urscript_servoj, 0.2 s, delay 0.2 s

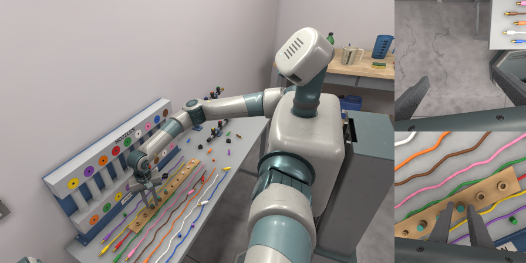R joints 79 -1 -96 75 -100 81 122, 598 122 36, 0 0 -100, 70 71 0, 28. L joints 18 108 -22 111 105 -81 14, 397 602 261, 0 0 -100, 0 -100 0, 128. Torso joints 774. Base. Camera 76 613 876, 38 -73 -57, -91 -40 -9
servoj([1.3726, -0.0180, -1.6741, 1.3062, -1.7390, 1.4175, 2.1250]) # right
rq_move(198) # right
servoj([0.3186, 1.8840, -0.3782, 1.9458, 1.8319, -1.4219, 0.2492]) # left
rq_move(0) # left
set_torso([0.774])
set_base([0.000, 0.000, 0.0000])

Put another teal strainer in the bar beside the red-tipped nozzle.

servoj([1.3725, -0.0203, -1.6739, 1.3009, -1.7373, 1.4187, 2.1217]) # right
rq_move(234) # right
set_base([0.000, 0.000, 0.0004])
